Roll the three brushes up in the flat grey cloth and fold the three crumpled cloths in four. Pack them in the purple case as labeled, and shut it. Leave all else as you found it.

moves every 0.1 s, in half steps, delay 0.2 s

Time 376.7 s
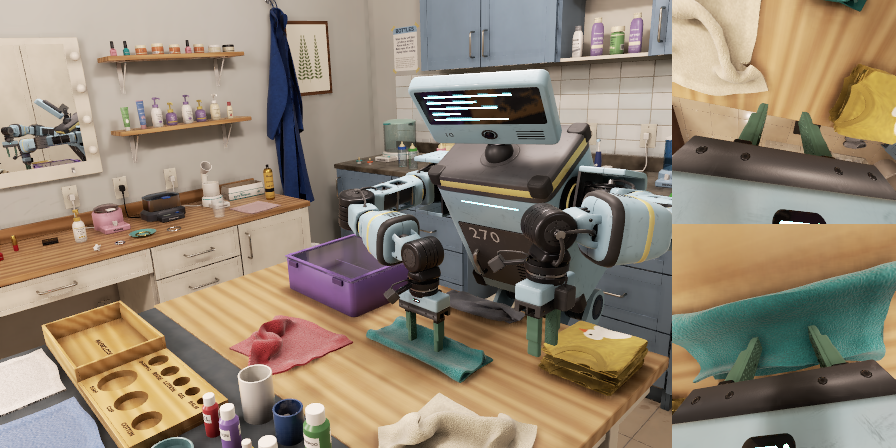C516 R545654522500600500435500576066e512590591 L586624456500600500577500564045e662576467

R500508500
R500508500
R500508500500500500490
R500506500500500500490
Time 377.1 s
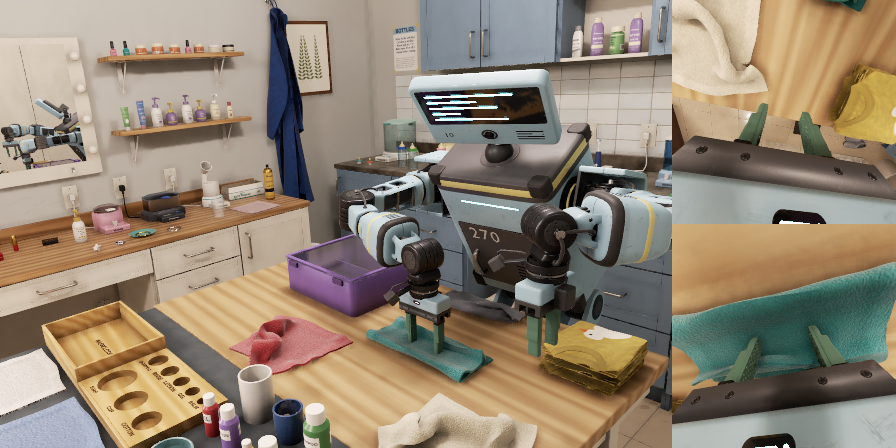C516 R545655522500600500435500576066e512590591 L586624456500600500577500564045e662576467

hold
R499508502
R499508502500500500493
hold
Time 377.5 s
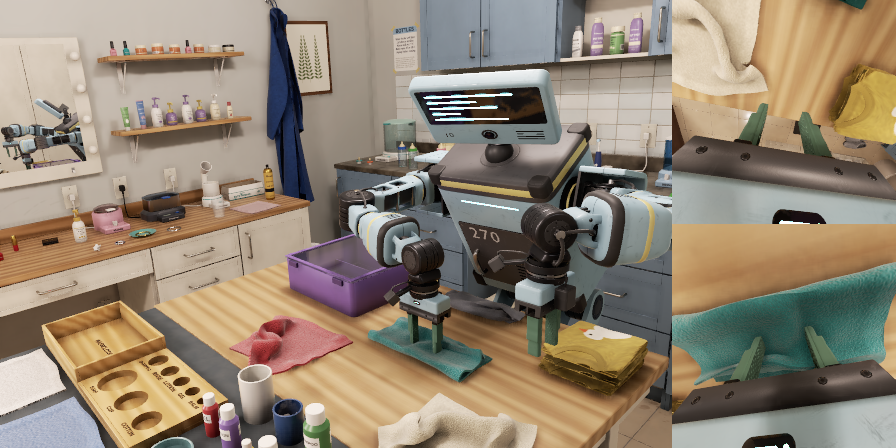C516 R545655521500600500435500576056e512590591 L586624456500600500577500564045e662576467

hold
hold
R499506502502500501492
hold
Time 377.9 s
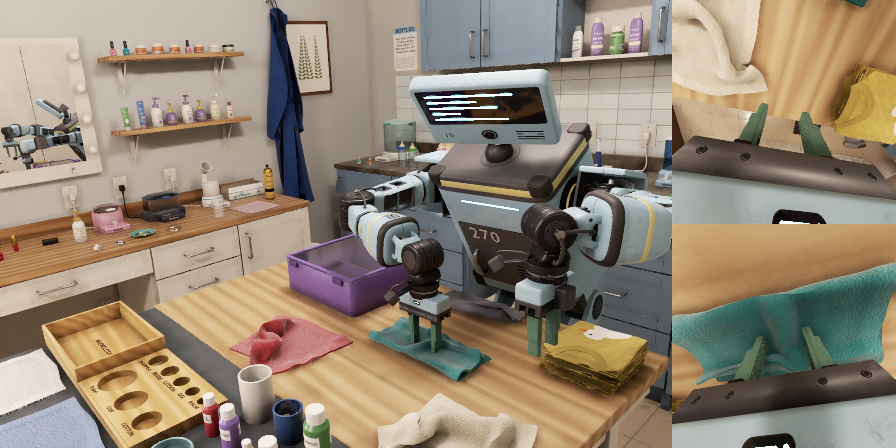C516 R545655521500600499435501576050e512590591 L586624456500600500577500564045e662576467

hold
R499508502
R499508502500500500493
hold
hold
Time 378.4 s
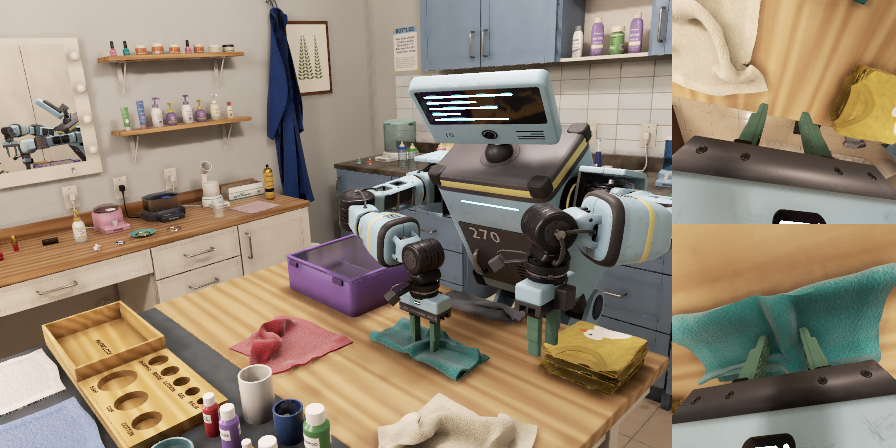C516 R545655521500600500435500576042e512590591 L586624456500600500577500564045e662576467

hold
R499508502503500500492
hold
hold
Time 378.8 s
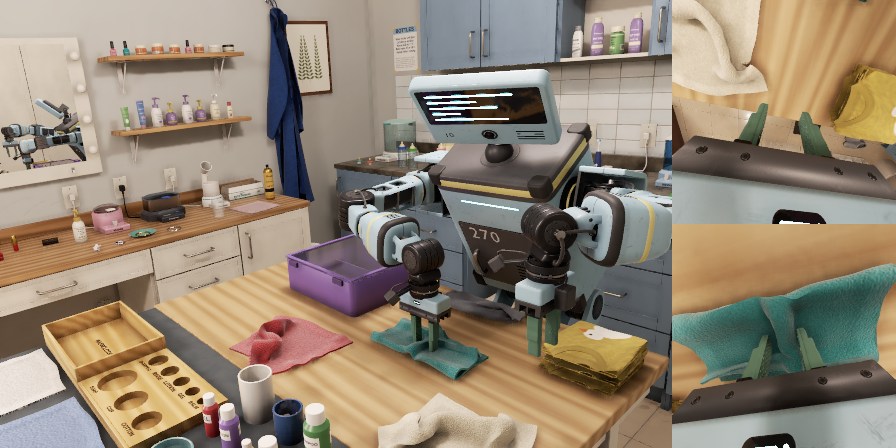C516 R545655521500600499435500576030e512590591 L586624456500600500577500564045e662576467

hold
R500506503500500500492
hold
R499508502
hold
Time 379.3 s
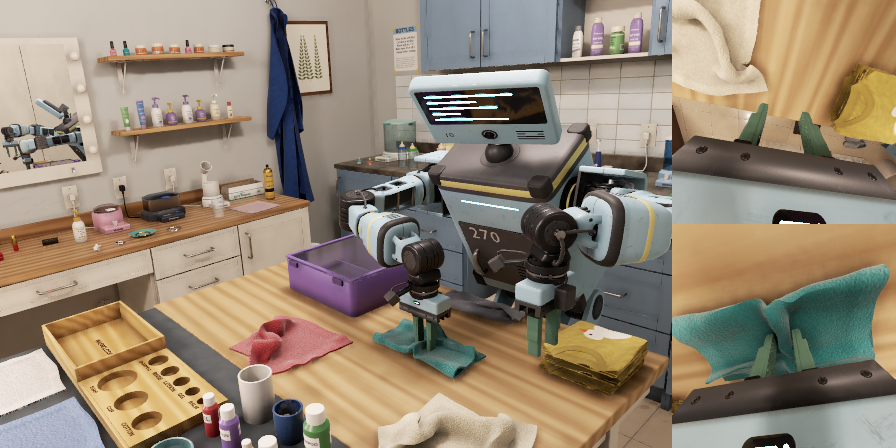C516 R545655521500600500435500576022e512590591 L586624456500600500577500564045e662576467

R499508502500502500490
R499508502500500500490
hold
R499508502503500500500
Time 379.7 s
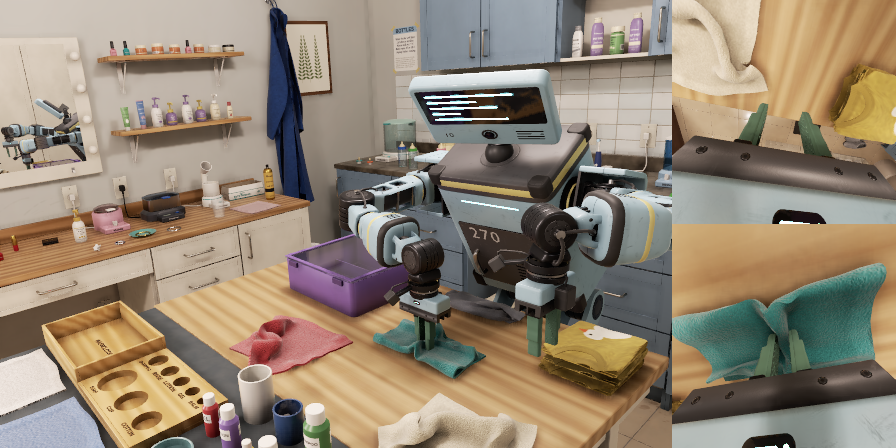C516 R545655521500600499435501576016e512590591 L586624456500600500577500564045e662576467

R499506502503502500492
hold
R500508500500500500500
hold
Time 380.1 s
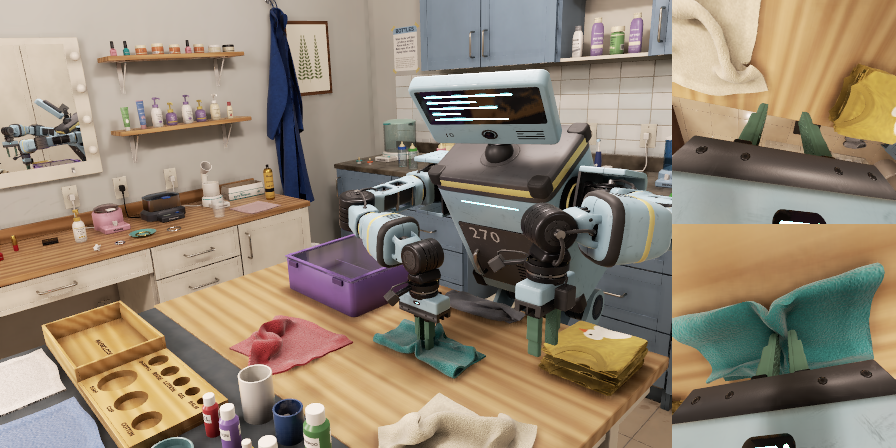C516 R545655521500600500436500577012e512590591 L586624456500600500577500564045e662576467

R499508502500500500494
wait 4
R500506500
hold
R500508500
hold
hold
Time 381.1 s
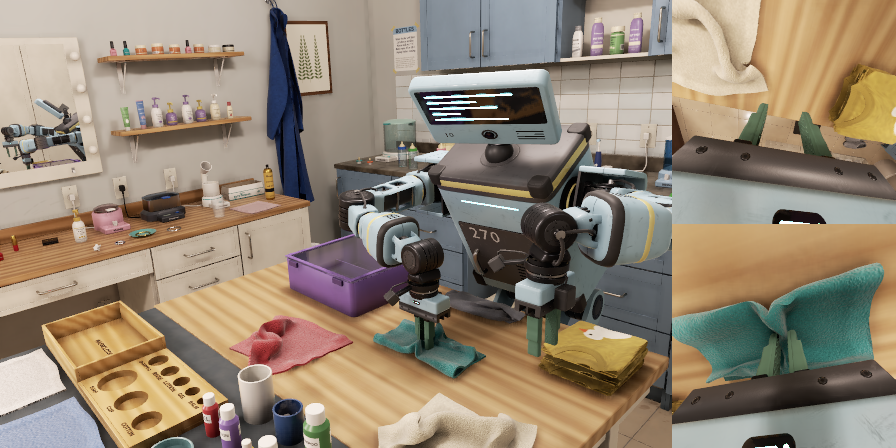C516 R545655521500600500436501577012e512590591 L586624456500600500577500564045e662576467

R500488500
R500472503502500501500
R502452501
R502434501
R504424501
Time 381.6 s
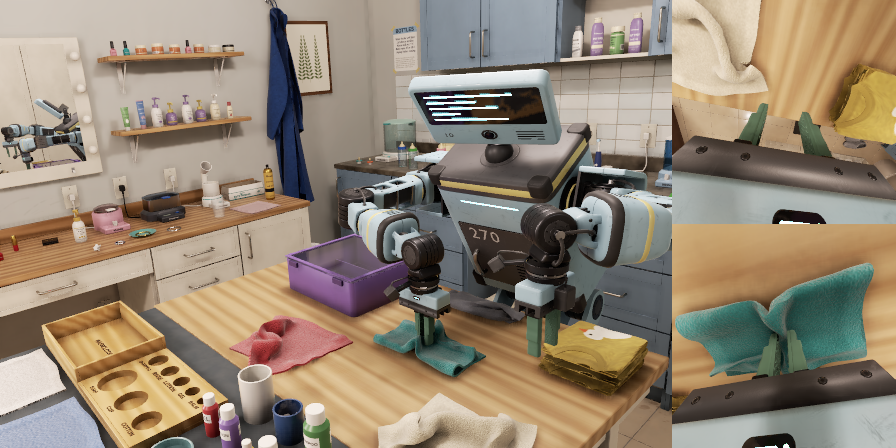C516 R545651522500600500436500577011e512589591 L586624456500600500577500564045e662576467

R512426501
R519428502
R523430503
R532438502
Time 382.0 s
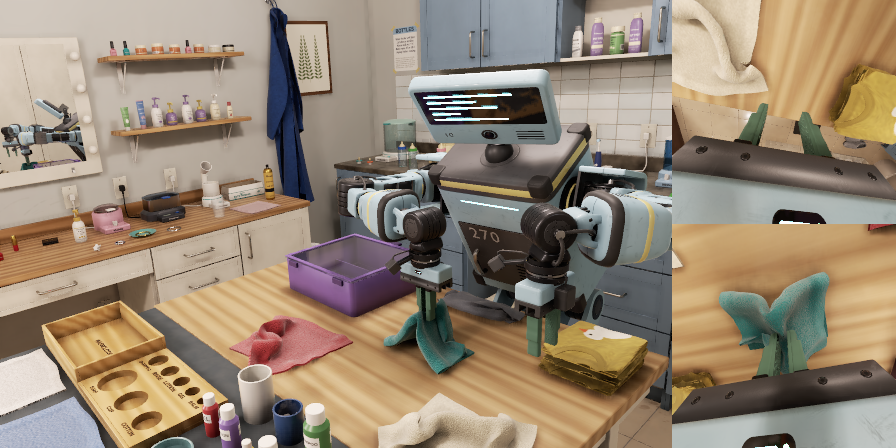C516 R547635522500600500436500577011e512581591 L586624456500600500577500564045e662576467

R542448502
R554458499
R562468498
R568476497
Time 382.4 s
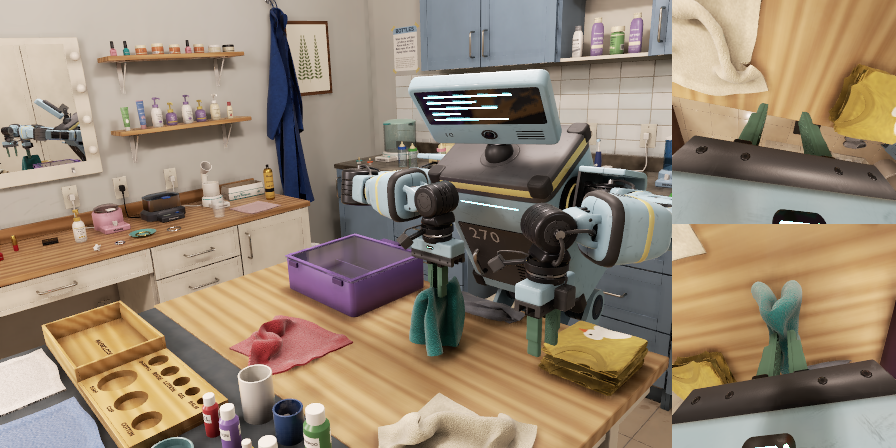C516 R554623522500600500436500577011e515574589 L586624456500600500577500564045e662576467

R570486498
R571498499
R569510503
R558514504e529494479
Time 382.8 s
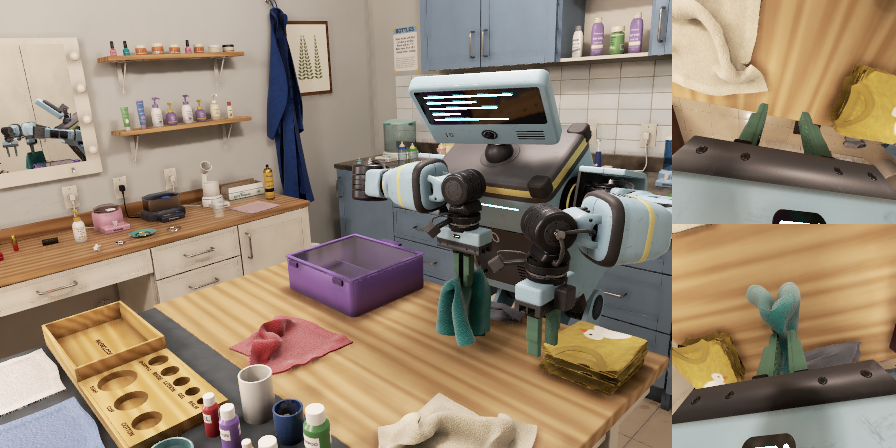C516 R569618522500600500436499577011e522570584 L586624456500600500577500564045e662576467

R540512503e521494486
R520506503e512498491 L500500500
R506502502e500500500
Re498506499
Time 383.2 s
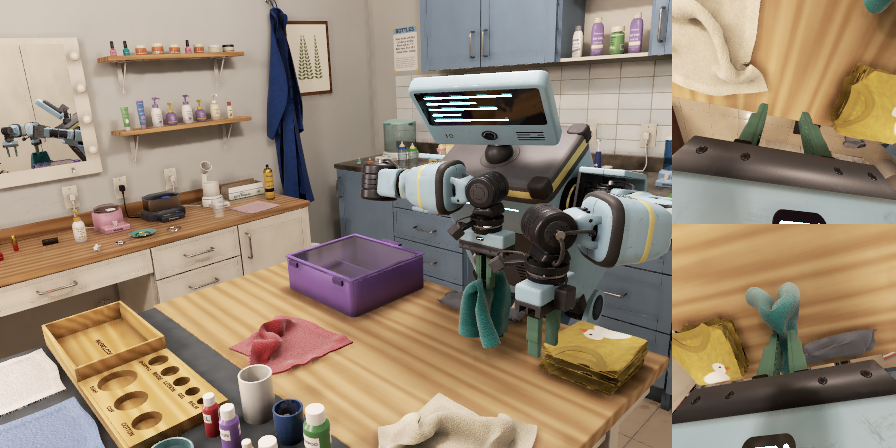C516 R580621523500600500436500577011e528570579 L586624456500600500577500564045e662576467

hold
hold
hold
hold
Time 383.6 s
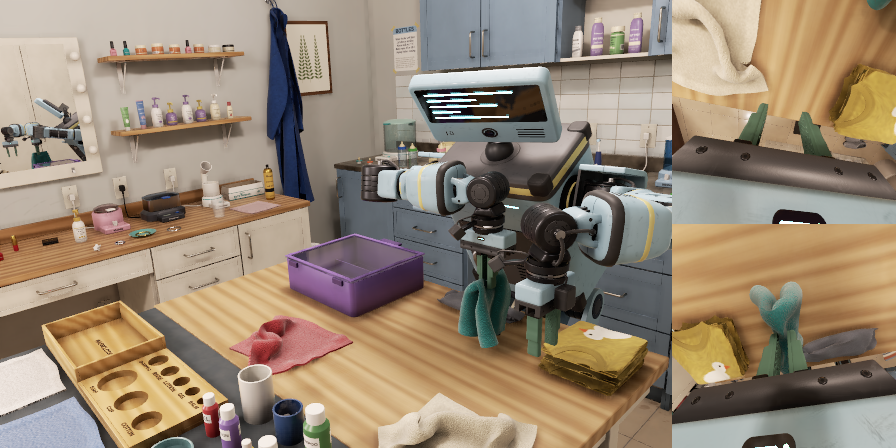C516 R580621523500600500436500577011e527570579 L586624456500600500577500564045e662575467

hold
hold
hold
hold
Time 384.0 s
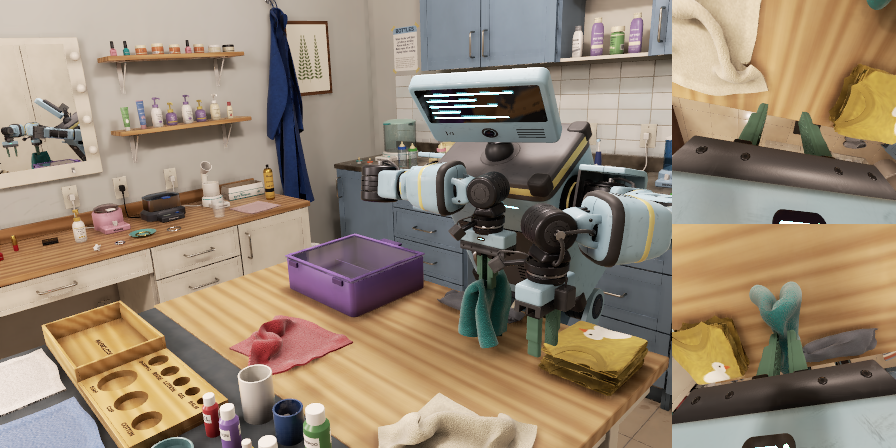C516 R580621523500600500436500577011e527570579 L586624456500600500577500564045e662576467

hold
hold
hold
hold
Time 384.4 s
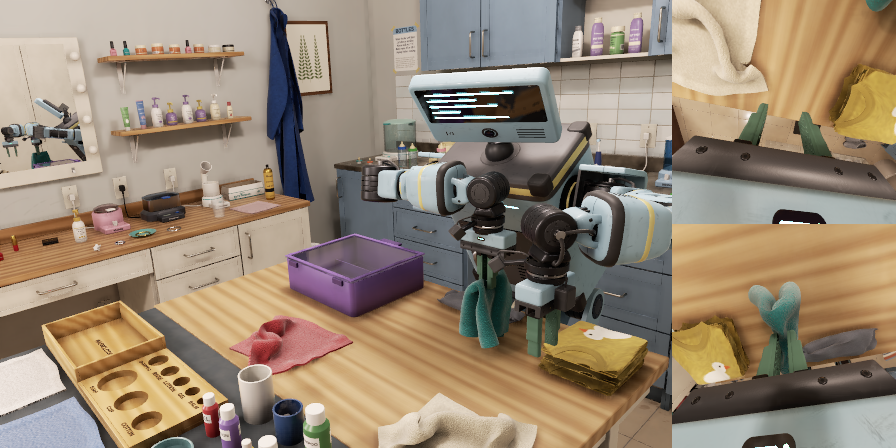C516 R580621523500600500436500577011e528570579 L586624456500600500577500564045e662576467

hold
hold
hold
hold
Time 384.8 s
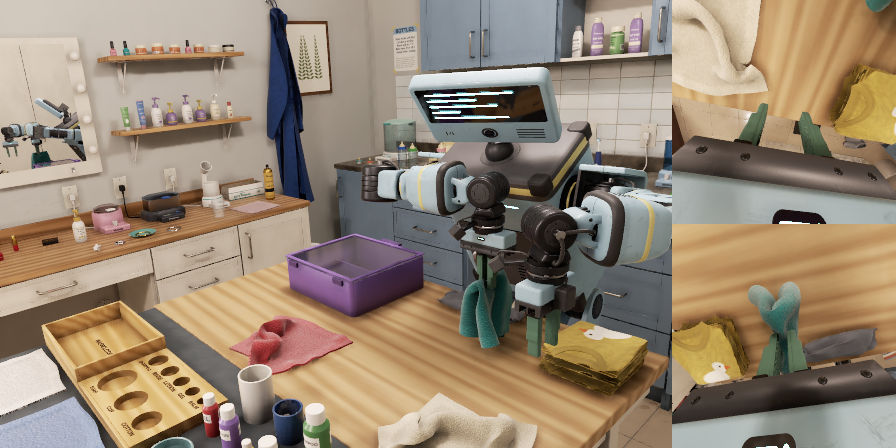C516 R580621523500600500436500577011e528570579 L586624456500600500577500564045e662576467

hold
hold
hold
Le498510499
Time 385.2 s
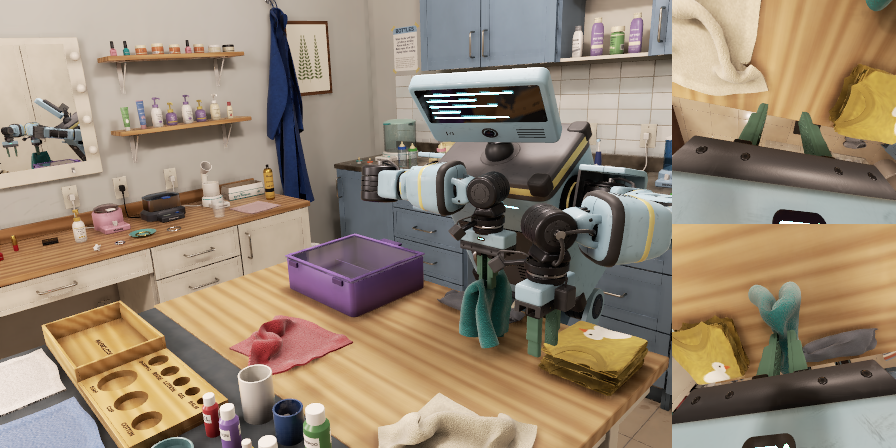C516 R580621523500600500436500577011e528570579 L586624456500600500577500564045e662576467

R495506506497500498500
R489514511494500495500
R481522518491500493500
R478532526487500490500
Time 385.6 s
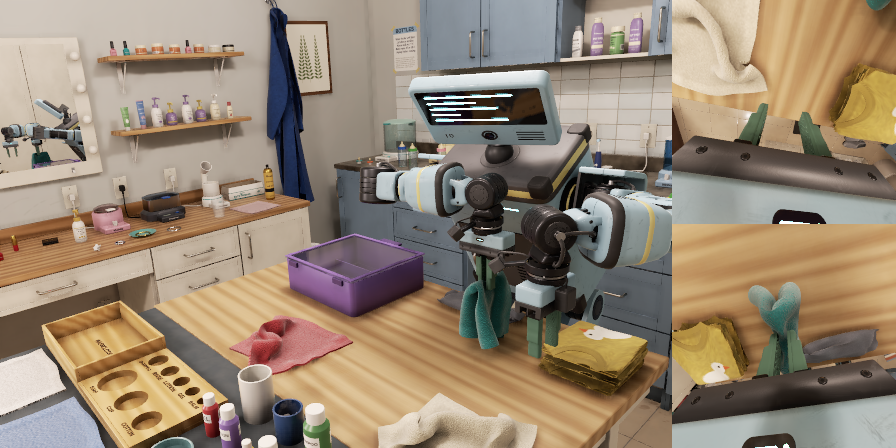C516 R580622523501600499436502577011e526572580 L586624456500600500577500564045e662577466

R475534529487500490500
R474532530490500490500
R474532530490500490500
R474532530490500490500
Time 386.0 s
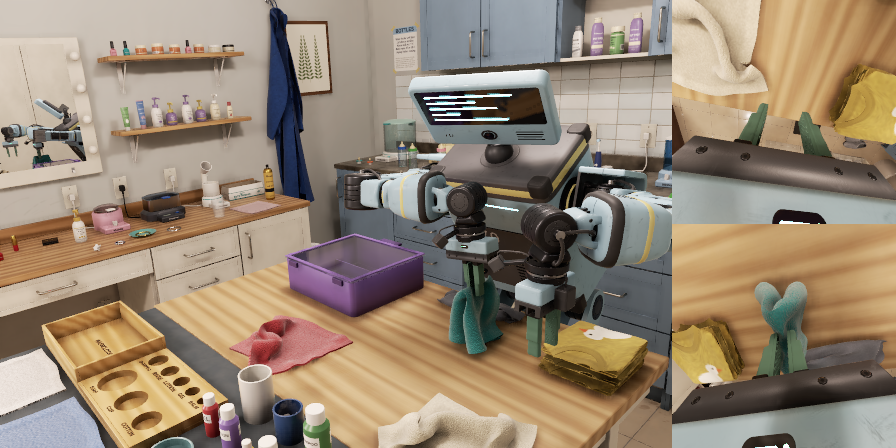C516 R575628529508599490436513576011e516577587 L586624456500600500577500564045e662577466

R474532530491500493500
R476532532491500493500
R474530530490500490500
R474530530489500489500
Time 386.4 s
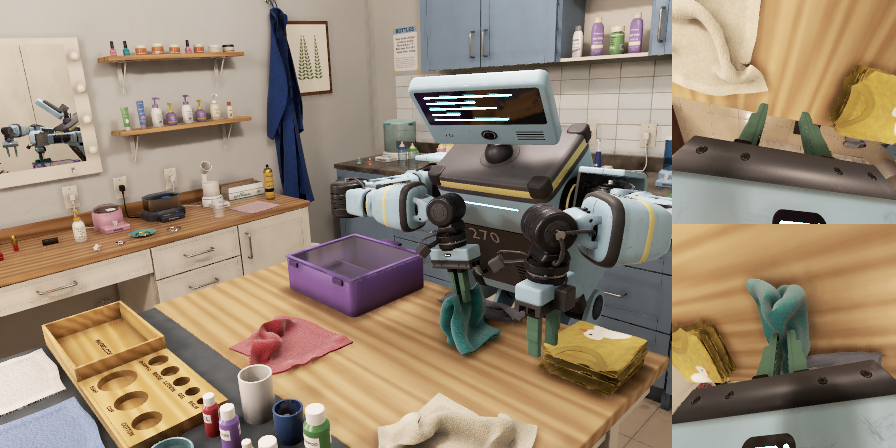C516 R569636536515597482437524574011e505585600 L586624456500600500577500564045e662577466

R474532530487500490500
R476530532487500490500
R474530530489500489500
R474530530490500490500
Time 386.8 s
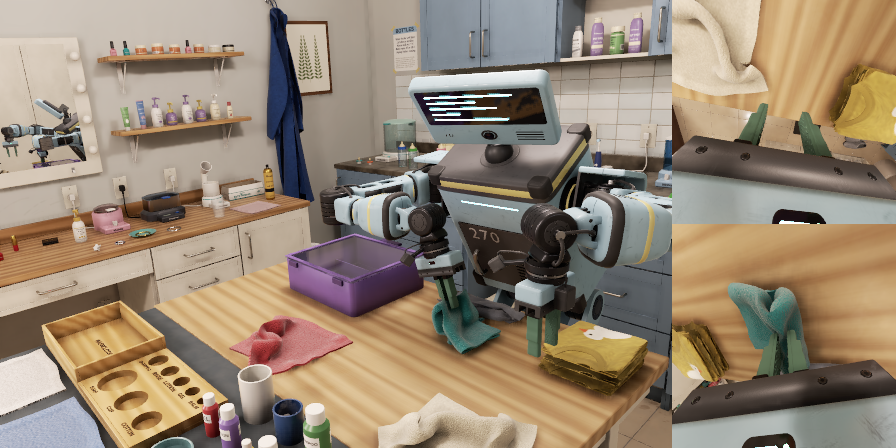C516 R564642542521594474439534572011e499591611 L586624456500600500577500564045e662577466

R474530530489500491500
R474526530491502493500
R478522526492502494500
R485516519494500495500e494508541
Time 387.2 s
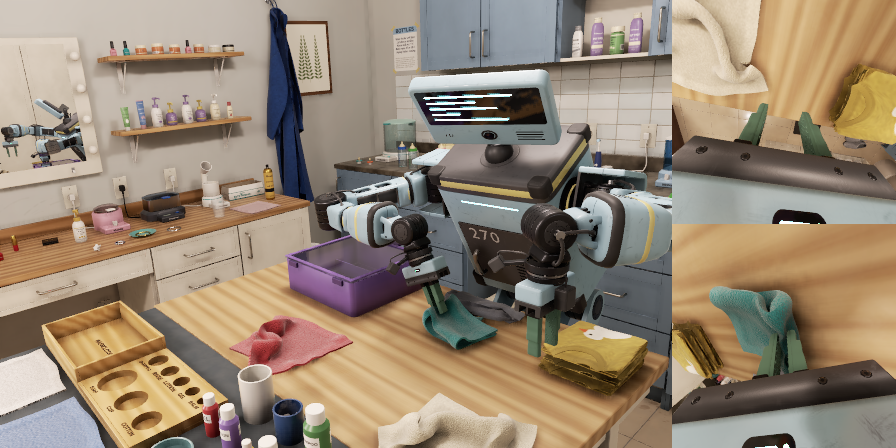C516 R558648549528590466442544568011e495598626 L586624456500600500577500564045e662577466

R493510509
hold
hold
hold
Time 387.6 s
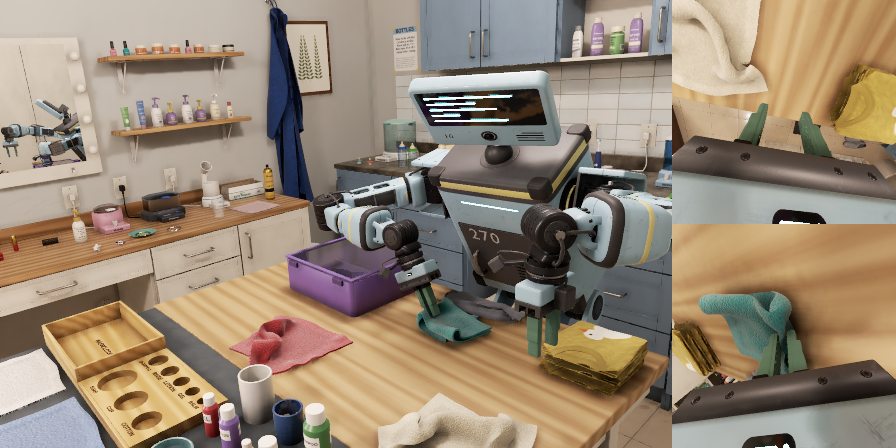C516 R555651552531588463443548567011e493601635 L586624456500600500577500564045e662577466

hold
R495488506503500500523
R491476511504500501534
R488462516505500504500
R486452515508502506500
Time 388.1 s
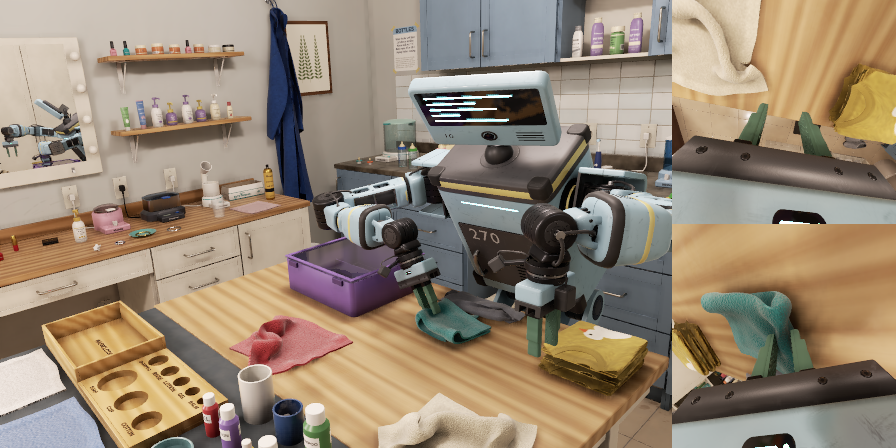C516 R554649553530588464443547568027e493600636 L586624456500600500577500564045e662577466

R489452504514510508500
R495456494519518512500
R498460486520524513500
R501460483520524513500
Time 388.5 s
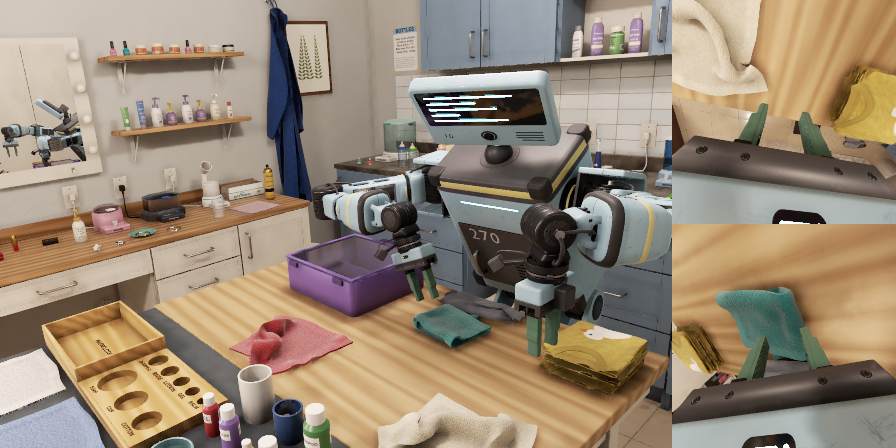C516 R552639555523593471446537575045e493591632 L586624456500600500577500564045e662577466

R502464481519524512500
R504470478519524512500e521452440
R505476474517526508500
R505480471512530504500
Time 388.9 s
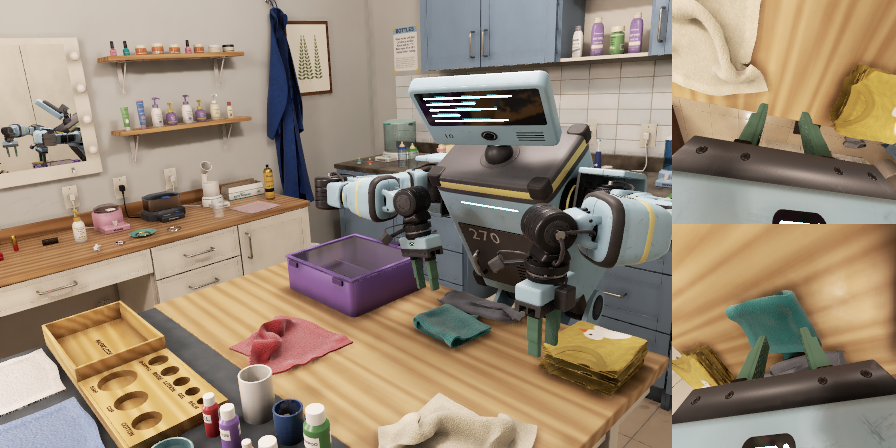C516 R552632551511597480457522587045e495583622 L586624456500600500577500564045e662577466

R506484469510532503500
R507486465512530501500
R507488465512530501500
R509488466510530503500
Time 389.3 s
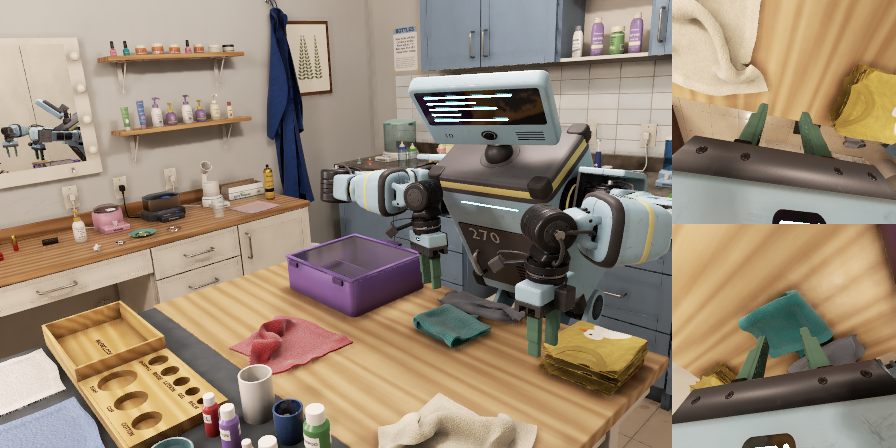C516 R554627545504599489477512596045e500576611 L586624456500600500577500564045e662577466

R509488466510530503500
R509488466510530503500
R506490472509524502500
R505494481506518502500
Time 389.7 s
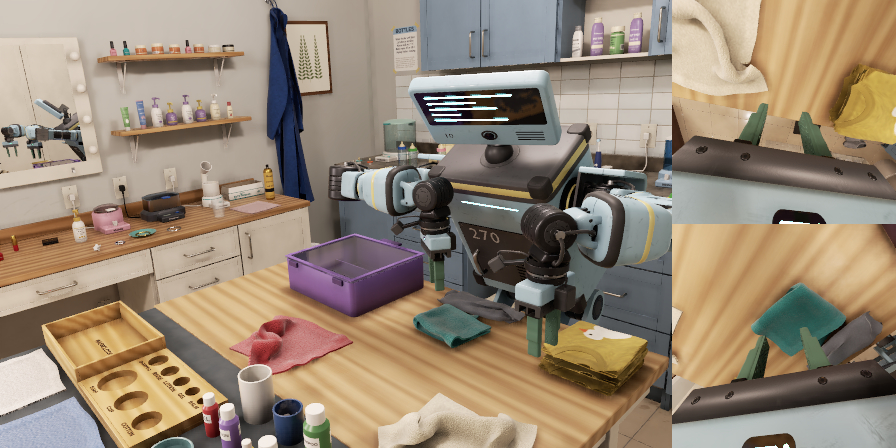C516 R555625537501600497499503600045e506573601 L586624456500600500577500564045e662577466

R500498490
R500498497500502500500
hold
R500500500
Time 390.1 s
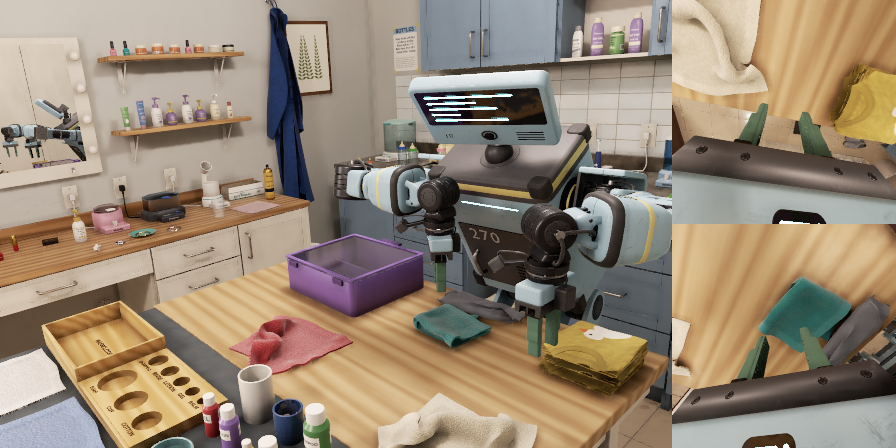C516 R556624534500600500510500600045e510571596 L586624456500600500577500564045e662577466

R500500500500500500500
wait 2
R503506500500494500500
R508514499500486500500
R514520498500478500500
R518524499500472500500
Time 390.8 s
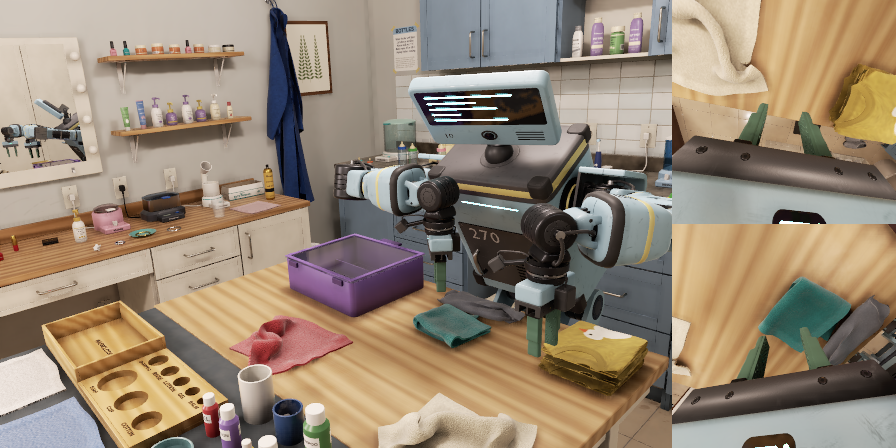C516 R556624534500600500508500600045e510572596 L586624456500600500577500564045e662577466

R520528500500468500500
R518528499498468499503e503512492
R517526498498470499500
R517526501500470500500
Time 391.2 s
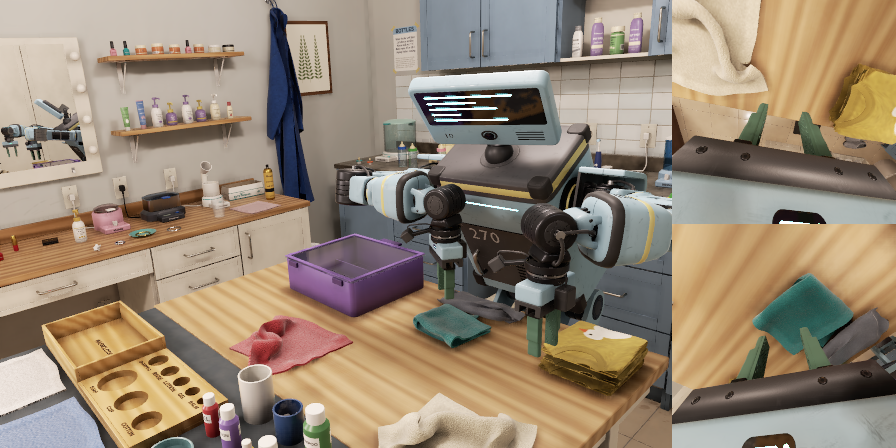C516 R560629533500600501489499599045e511575593 L586624456500600500577500564045e662577466

R518526499500470500500
R518528499500468500500
R518526499500468500500
R518526499500470500500
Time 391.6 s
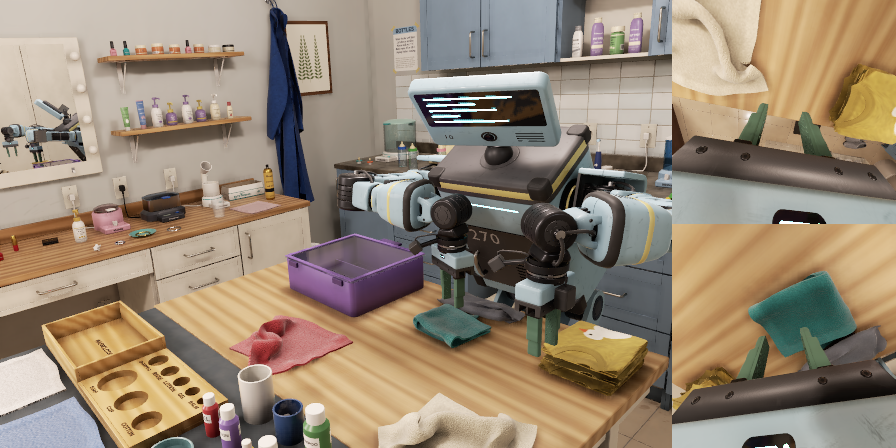C516 R564635533500600500466500594048e512578591 L586624456500600500577500564045e662577466

R516522499500476500500
R510516500500484500500
R504506501500492500500
hold
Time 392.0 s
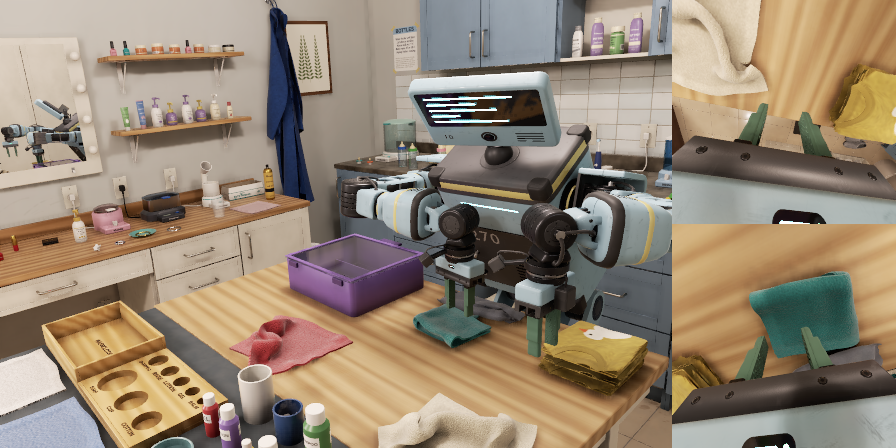C516 R567640533500600500447500585048e514581589 L586624456500600500577500564045e662577466

R500500500
hold
hold
R501520498
R502540497498500499496
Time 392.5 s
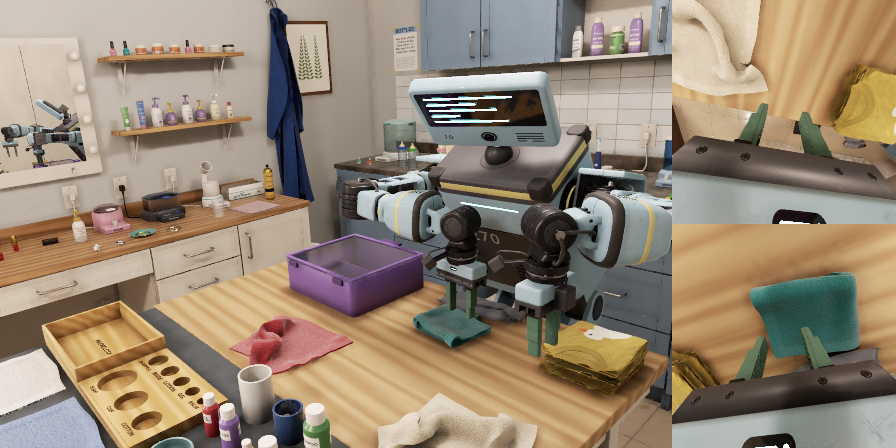C516 R568641533500600500444500583048e514582589 L586624456500600500577500564045e662577466

R502550497
R501546496
R501528498
R500510500
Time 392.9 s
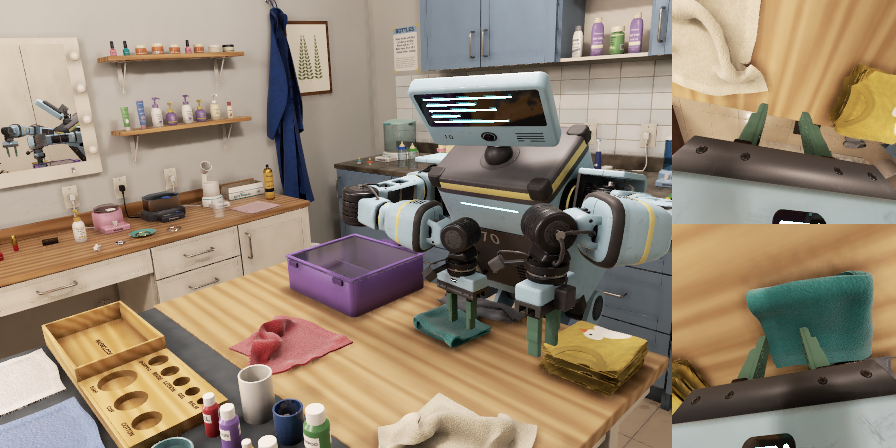C516 R568651532500600500444500583044e515587588 L586624456500600500577500564045e662577466

hold
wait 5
R500502500
R500504500
R500506500
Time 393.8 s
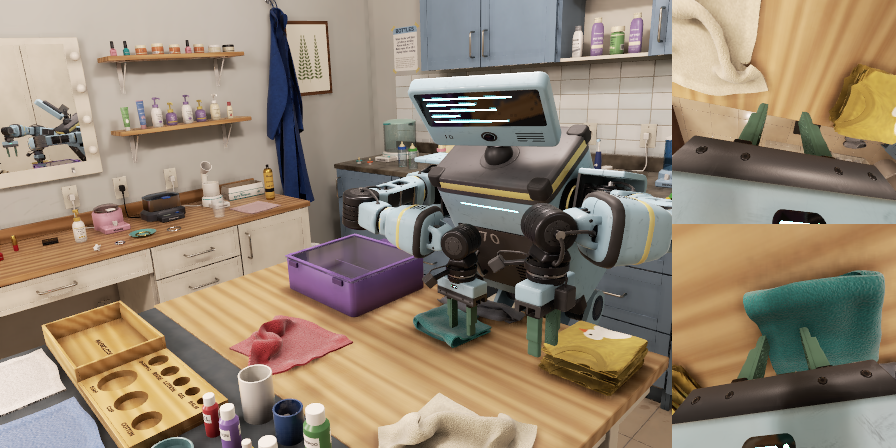C516 R568652532500600500444500583044e515588588 L586624456500600500577500564045e662577466

R500506500
R500506500
R500506500
R500506500
